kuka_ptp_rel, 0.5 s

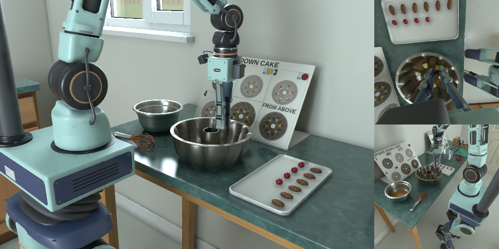R joints 12 11 -13 121 3 47 53, 381 -160 151, 0 -1 -100, -98 -18 0, 17. Torso joints 380. Base. Camera -386 -697 473, 71 62 -34, 66 -75 0

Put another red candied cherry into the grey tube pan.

PTP_REL {A1 -12.06, A2 -1.55, A3 6.71, A4 2.49, A5 -1.87, A6 -1.01, A7 16.27}
GRIP(15.0)
